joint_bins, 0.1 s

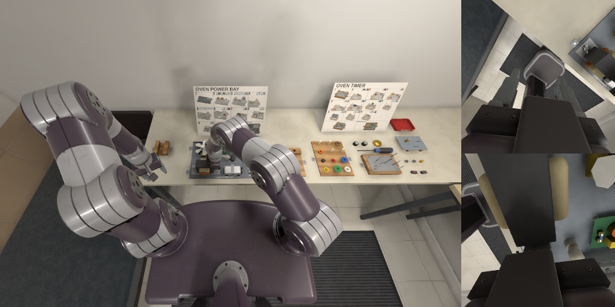R joints -36 65 27 65 0 24 -54, 415 73 42, 0 0 -100, 100 0 0, 2. L joints 29 10 47 109 0 14 -1, 307 327 207, 0 0 -100, 47 -88 0, 64. Torso joints 904. Base. Camera 9 2 907, 50 0 -87, -1 -100 0

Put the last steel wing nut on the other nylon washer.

128 128 128 128 128 128 128 47 128 128 128 128 128 128 128 173 128 128 128 128
